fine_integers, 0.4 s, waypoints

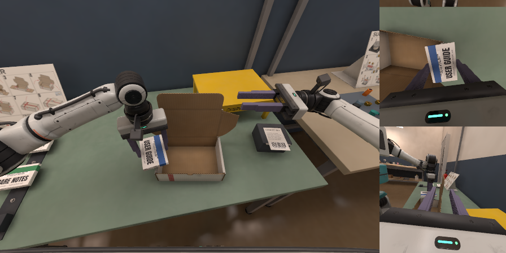R 516 -174 271, 1 100 0, 100 -1 -2, 45. L 423 133 124, -1 1 -100, -31 95 1, 84. Base. Head 0 50. Camera 147 0 578, 64 0 -76, 0 -100 0
51574,-17403,27110,-12240,-11932,-12054,4493,42267,13270,12354,4985,-30965,-98,8410,0,0,0,-14,8700

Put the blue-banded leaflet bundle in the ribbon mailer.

51575,-17425,27081,-12239,-11925,-12053,4493,43619,-190,10330,-5,-31427,-1,7423,-1,7,1,-26,8694
